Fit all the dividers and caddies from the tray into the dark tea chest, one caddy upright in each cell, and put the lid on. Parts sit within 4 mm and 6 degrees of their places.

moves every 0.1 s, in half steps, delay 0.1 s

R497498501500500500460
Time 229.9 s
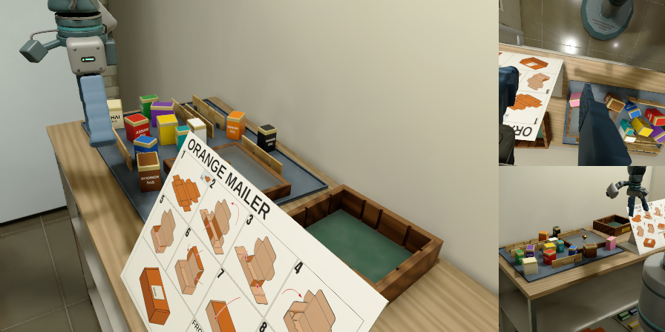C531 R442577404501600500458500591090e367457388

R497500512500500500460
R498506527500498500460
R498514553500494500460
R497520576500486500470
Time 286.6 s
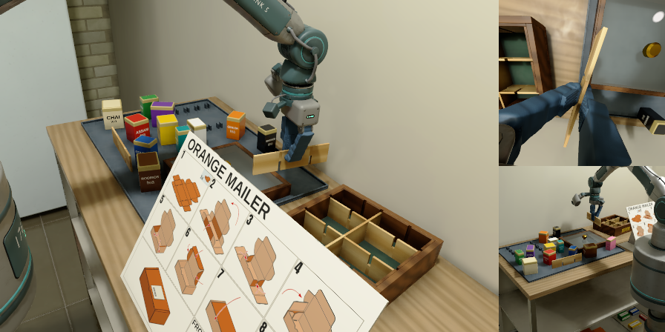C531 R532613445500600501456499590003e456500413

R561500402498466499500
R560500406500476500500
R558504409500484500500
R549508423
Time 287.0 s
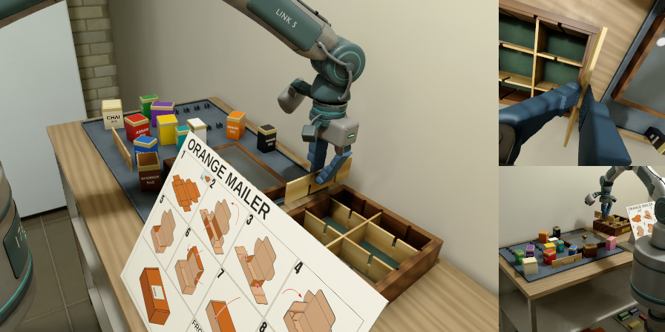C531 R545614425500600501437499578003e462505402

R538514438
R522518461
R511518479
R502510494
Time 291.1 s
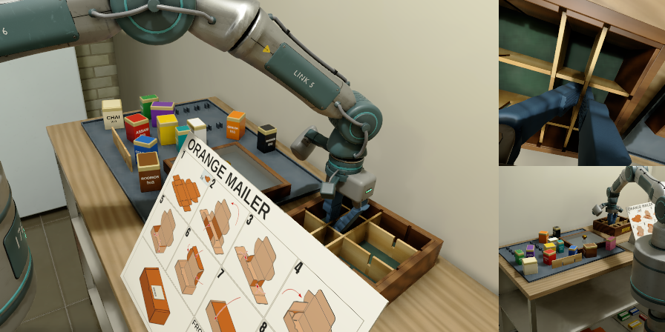C531 R552634413501600501436500577003e470523396

hold
R496494500
R496478500
R495456502
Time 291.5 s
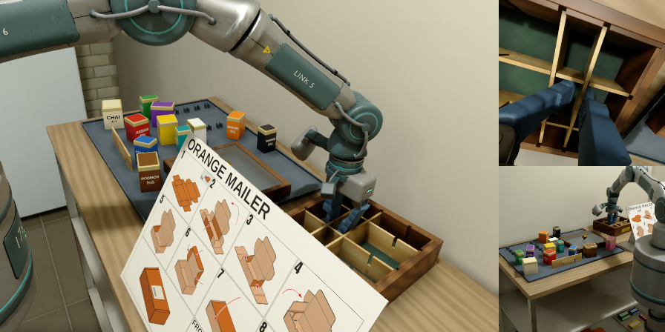C531 R552634414501600501436500577013e470523396

R494428504
R488412508
R462422525
R427446546499502502507
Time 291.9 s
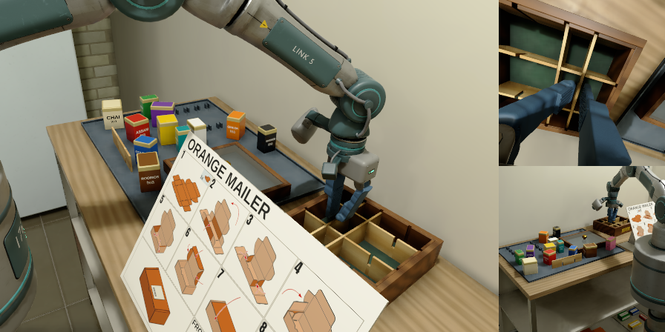C531 R550620415501600501436500577013e466509397

R404470561499508502500
R400484565500516500500
R398494565500526500500
R400496565500534500500
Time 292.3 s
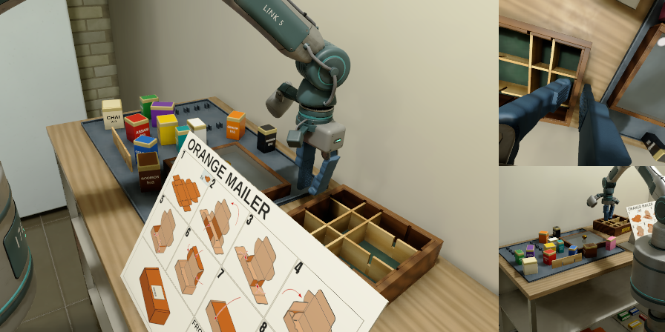C531 R534615426501600501441500580020e458497402

R400496565501542503500
R399496563501546503500
R399498563500548500500
R399498563500548500500
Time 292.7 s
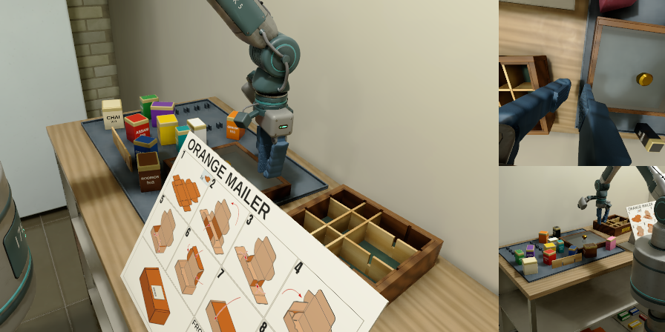C531 R514615439501600501466500594020e449487410

R400496565502548501500
R401496563502548501500
R401496563500548500500
R401496563500548500500
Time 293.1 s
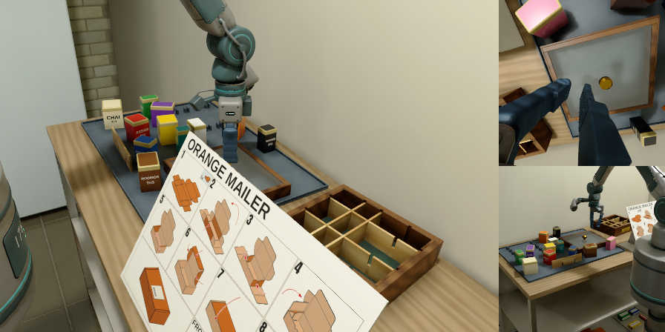C531 R494615453502600501500499600020e439481418

R401496563502548501500
R399496563501548503500
R402498562501548503500
R402498562502548501500
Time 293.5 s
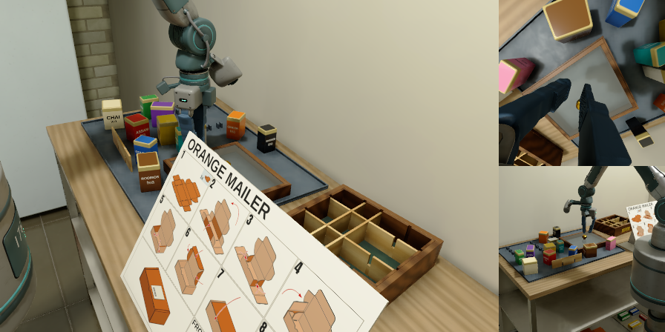C531 R471615469501600500538499593020e425477428

R402496562502548501500
R400496561500548500500
R401496563500546500500
R401498563502546501500
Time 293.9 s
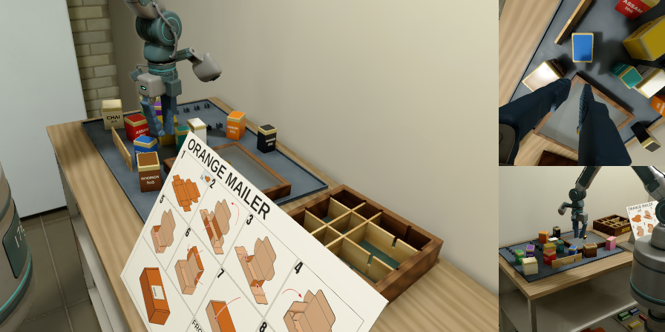C531 R454615481502600500564499577020e417476434

R402496562501540503500
R402498560501534503500
R404498561502524501500
R408500558502514501500
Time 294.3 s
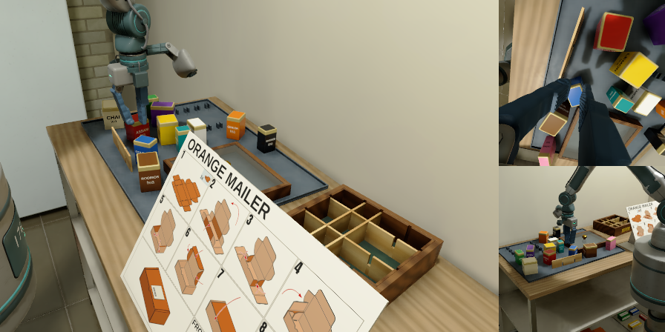C531 R433614494501600500583499556020e406476441

R420504549502506501500
R437512539
R461518523
R478518513
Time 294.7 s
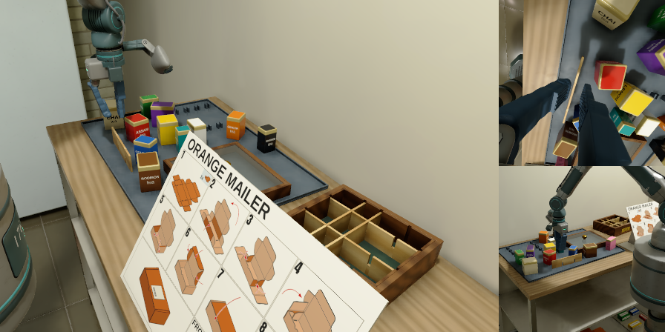C531 R417616505501600500587499550020e397479448

R490510503
R496502498500500500500
hold
hold
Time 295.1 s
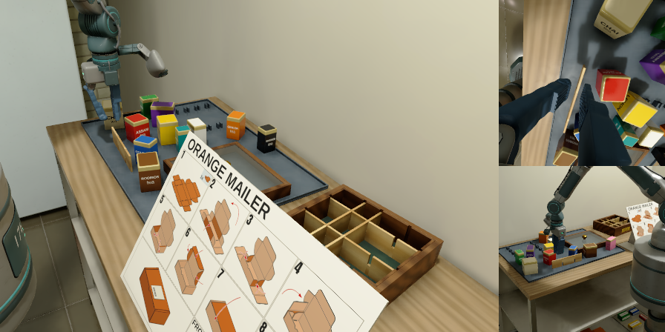C531 R414619507501600500587499550020e396481450

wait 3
R502496494
hold
hold
R499498497
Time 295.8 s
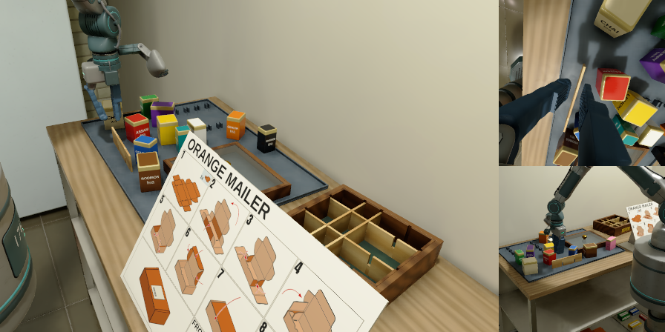C531 R415619507501600500587499550020e396481450

hold
R499504497
R500518500
R499534502
R499544502
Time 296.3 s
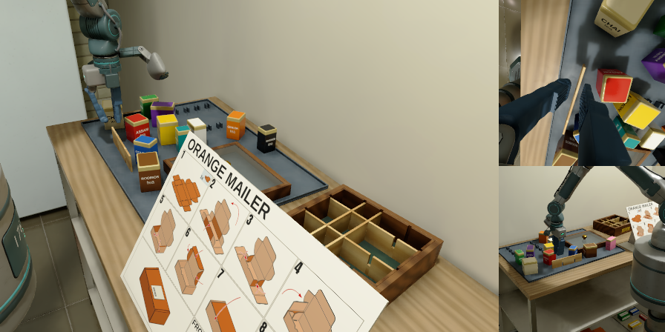C531 R415622507501600500587499550020e396482451

R499548497
R499548497
R498544495
R495536496
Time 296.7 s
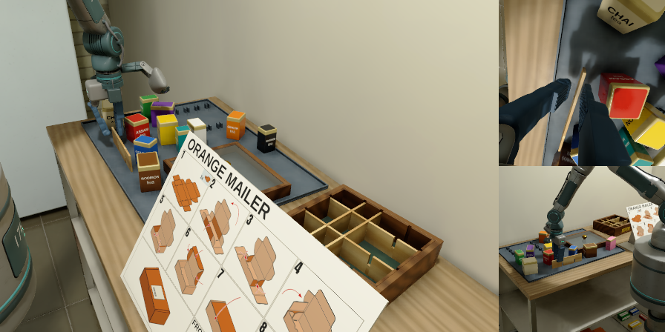C531 R415632508501600500587499550020e398489456

R493522495
R495508496
hold
hold
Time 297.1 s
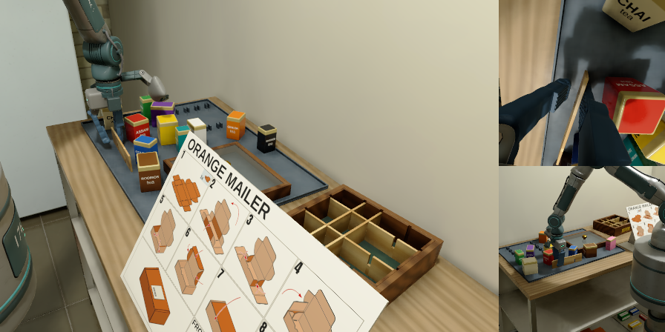C531 R414637507501600500587499550020e398493458

R499498497500500500480
R499498497
hold
hold
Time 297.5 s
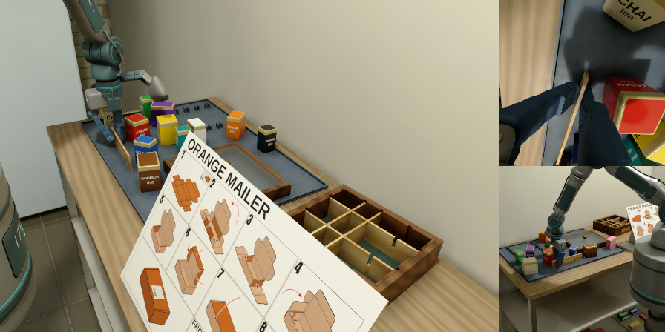C531 R414637507501600500587499550004e398493458

hold
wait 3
R499480497
R499462497
R501440498
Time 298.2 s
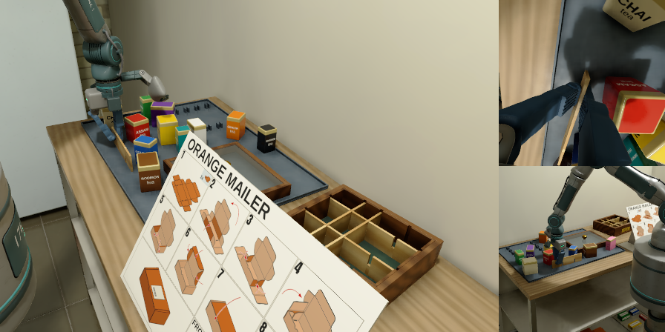C531 R414636507501600500587499550003e398492458

R502426496
R507408492
R518402482
R546426460499498502500
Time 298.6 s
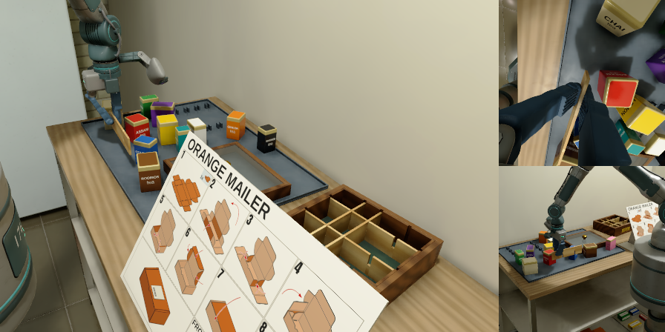C531 R414621507501600501587499550003e396482451

R572460439499494502500
R588488426499488502500
R589496424500484500500
R587498423499476497500
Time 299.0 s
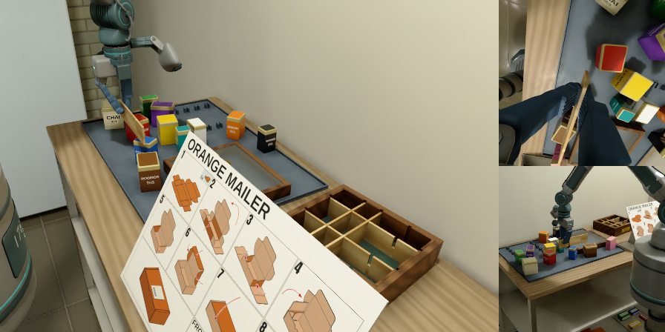C531 R427612496500600501584500554003e402474441

R587500423499470497500
R589500424499464497500
R589498424500462500500
R589498424500460500500
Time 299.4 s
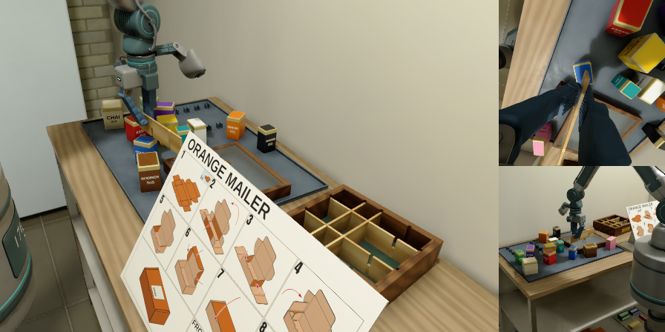C531 R445612480500600501572499570003e413472433

R587500423501460498500
R587500423499460497500
R587500423499460497500
R589500424498460499500
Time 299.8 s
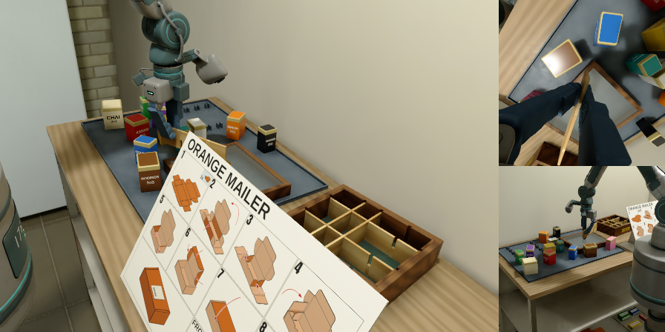C531 R464612465500600501549499587003e423472424

R589500424498460499500
R589498424501460498500
R586500425501460498500
R588500426500460500500
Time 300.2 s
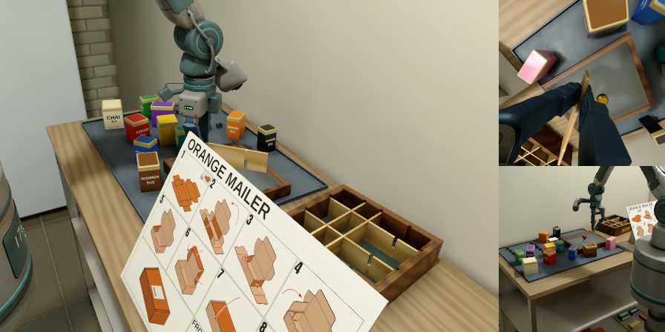C531 R482613449500600501522499598003e433474415

R588500426498460499500
R589500424499460497500
R587498423499460497500
R586498425498460499500
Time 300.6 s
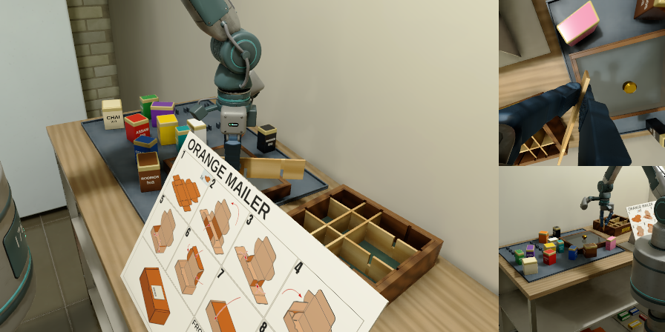C531 R501613433500600501493499600003e442479407

R588500428498460499500
R588502428501460498500
R588500426501460498500
R586498425501462498500
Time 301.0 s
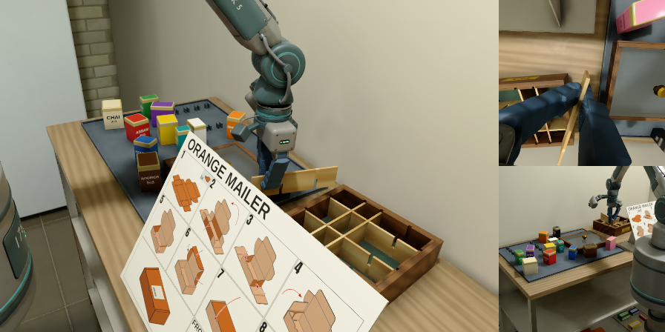C531 R519614418500600501465499594003e451485398

R586500425498464499500
R586500427498470499500
R586500427499478497500
R585502429499486497500
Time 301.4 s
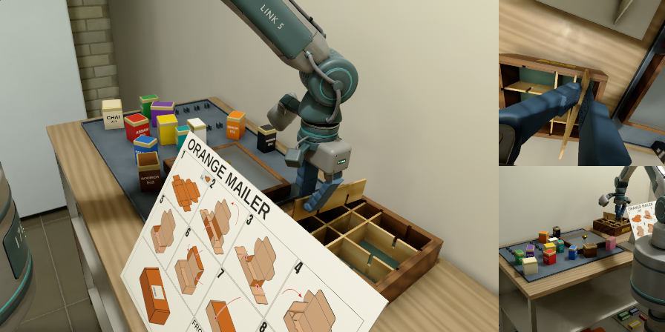C531 R537614402500600501442499581003e460495389

R579504433499490497500
R567508445
R552512456
R533518472
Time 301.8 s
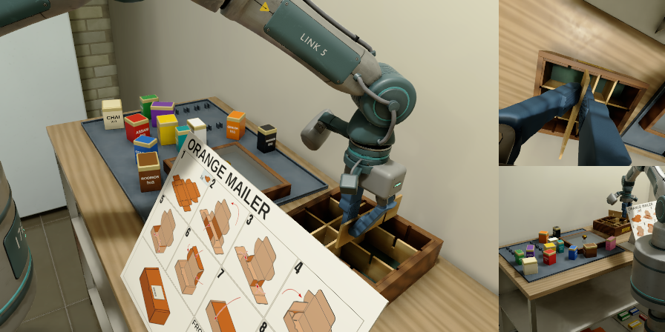C531 R554615388500600501436499576003e468509382

R515518484
R504510495
hold
hold
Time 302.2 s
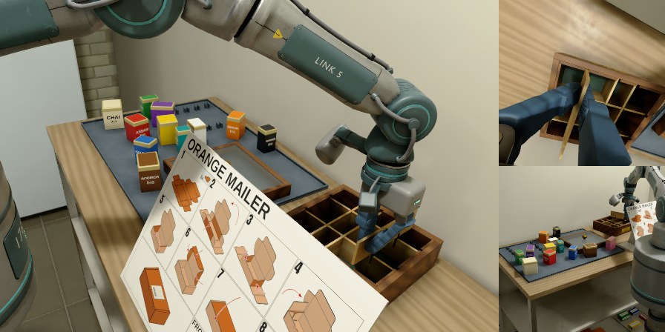C531 R559619383501600500436500577003e471517380

hold
hold
R495498502
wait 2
R497496503
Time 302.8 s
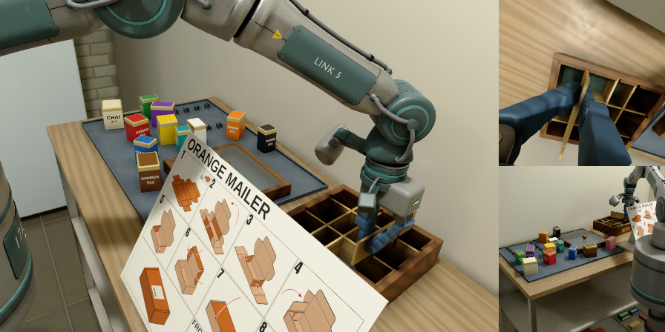C531 R559619383501600500436500577003e471517380

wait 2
R496496500503500497500
R496496500507500494500
R497496503508500490500
R497496503508502490500
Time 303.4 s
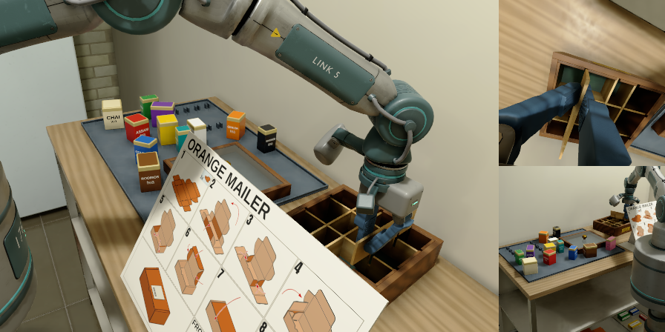C531 R559619384503600502436500577003e470515379

hold
R498496499
hold
hold
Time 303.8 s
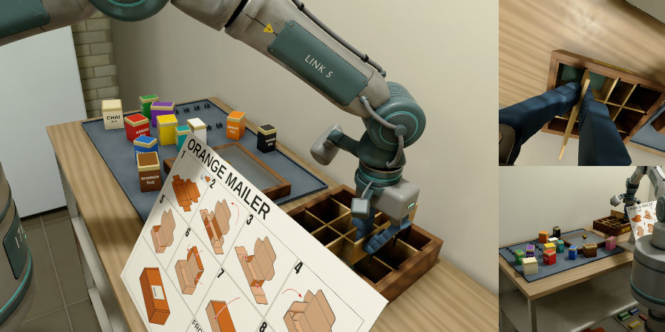C531 R559619384507600506436500577003e469512378

R497500501
R497504501
R497506501
R497504501
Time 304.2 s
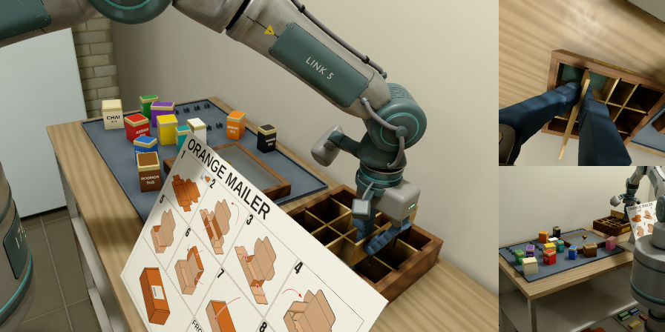C531 R559620384507600506436500577003e469513378

R496504500
R496504500
R496506500
R497508501
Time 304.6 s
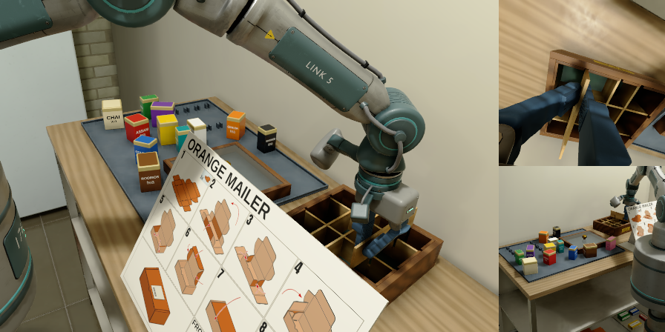C531 R559621384507600506436500577003e470514378

R497512501
R497510501
R497506501
hold
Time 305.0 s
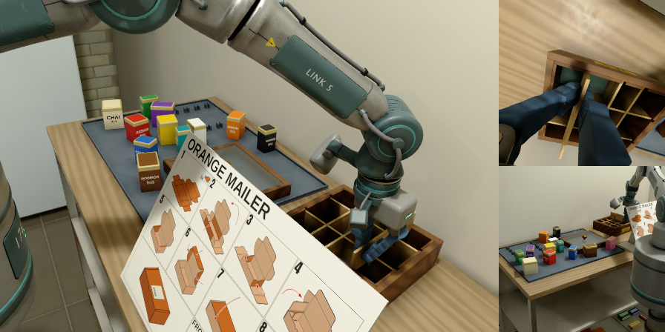C531 R559624384507600506436500577003e470515378

hold
hold
R496510500
R496526500
R497538501
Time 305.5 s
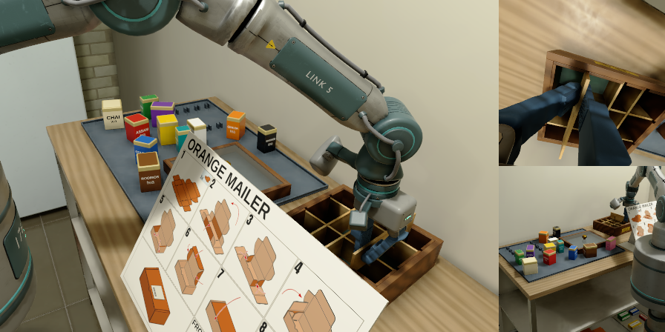C531 R559625384507600506436500577003e471516378

R497538501
R497528501
R497518501
R497508501
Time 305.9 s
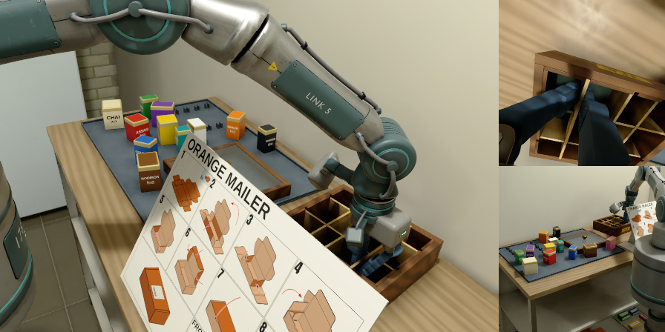C531 R559633384506600506436500577003e472521378

hold
hold
R497498501500500500510
R497498501500500500507
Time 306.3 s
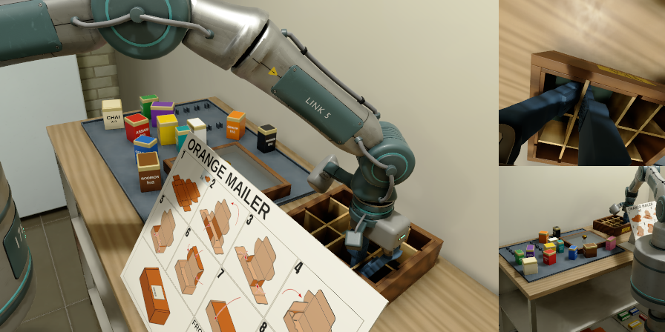C531 R559634384506600506436500577003e472522378

hold
R496498500
R496486500
R495468502
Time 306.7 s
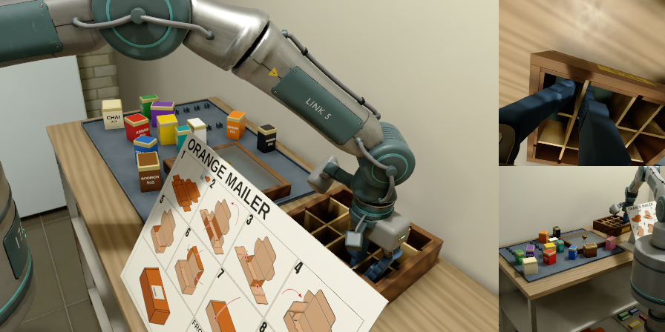C531 R559635384506600506436500577013e472523378

R495440502
R497418503
R482414518
R455430547
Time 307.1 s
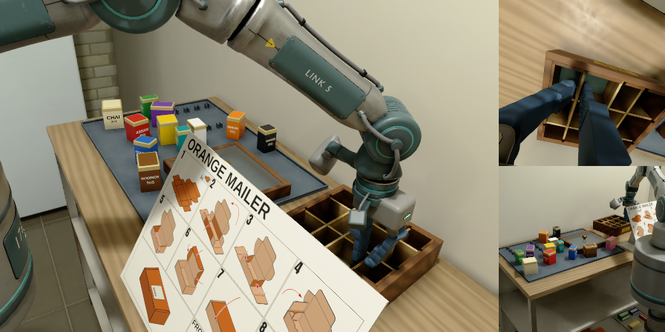C531 R558622384507600506436500577013e470515378

R432454572499502502540
R421474582499506502540
R416488585500512500540
R416494585500518500540
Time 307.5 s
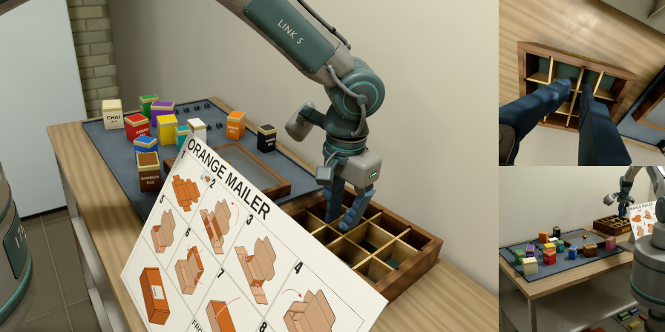C531 R545614399507600505439500579029e463499385

R416494585501524503519
R418494585501530503500
R418494585501534503500
R418494585501534503500
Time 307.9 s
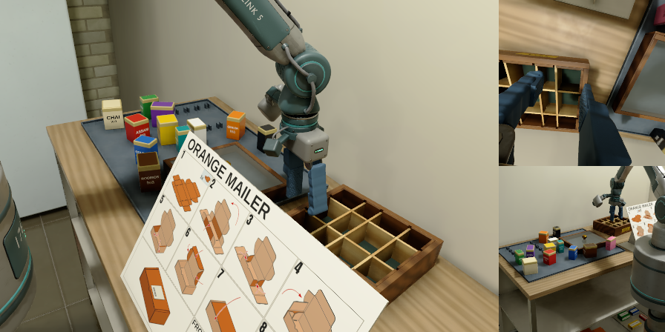C531 R529614417507600504455500589061e455489395

R418494585501534503500
R416494585502534501500
R416496585502536501500
R416496585503536503500
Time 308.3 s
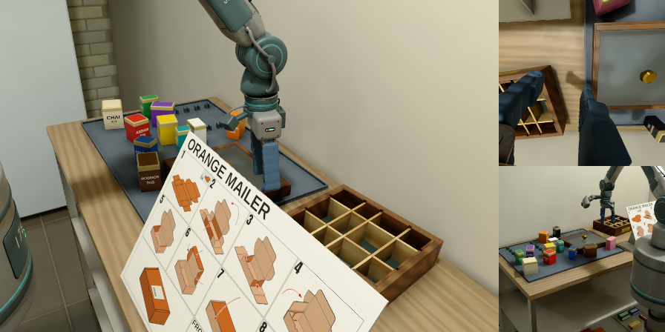C531 R512613435507600503478499598061e447483405

R419494584503536503500
R419494584501534503500
R419496584501534503500
R419496584501536503500
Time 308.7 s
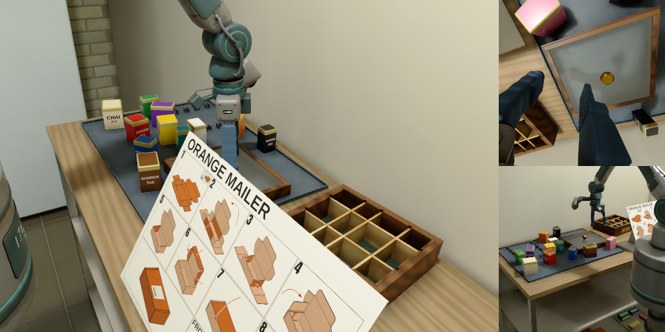C531 R496613453506600502504498600061e438479415

R417496583501536503500
R417494583501536503500
R419494584501534503500
R419496584501534503500
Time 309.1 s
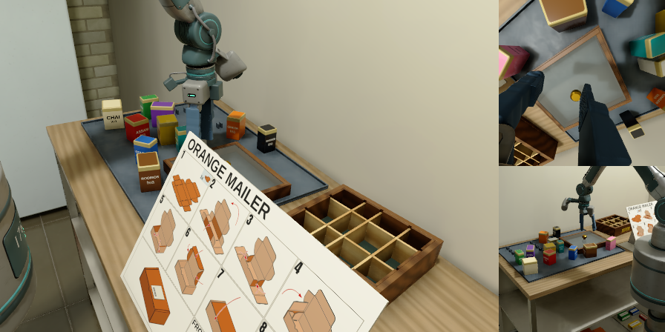C531 R479612471505600501529497596061e430478425

R418496581501536503500
R418496581501536503500
R419494582502534505500
R419494584502532505500
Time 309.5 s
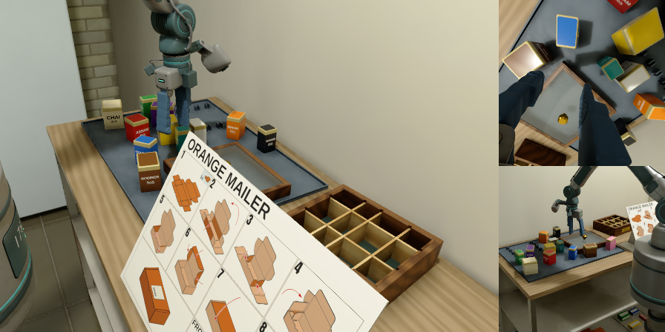C531 R462612489504600500552498585061e421479435

R419494584501530503500
R417496583501524503500
R420496580501518503500
R424498577502512501500
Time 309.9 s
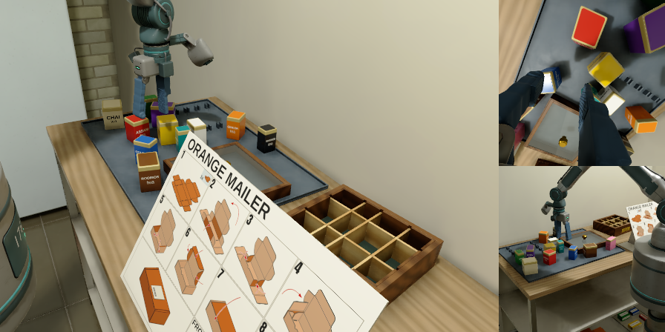C531 R446612507501600500568499573061e412483444

R431502569
R439506560502502501500
R457512543
R475518524
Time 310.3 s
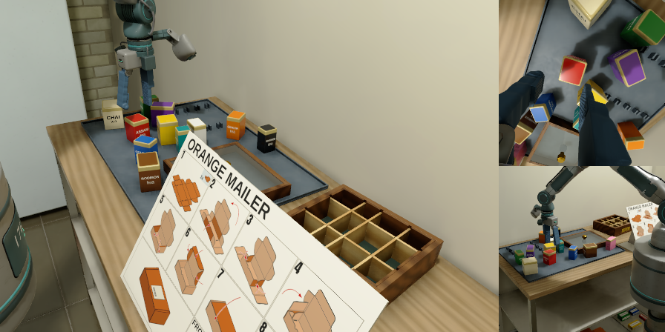C531 R433613521501600500571499570061e405488452

R488516508
R496506500
hold
hold
hold
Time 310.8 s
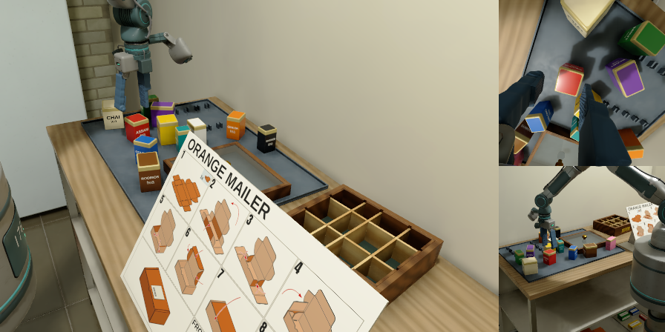C531 R430616524501600501571499570061e403491455

hold
R502496496
R502496494
hold
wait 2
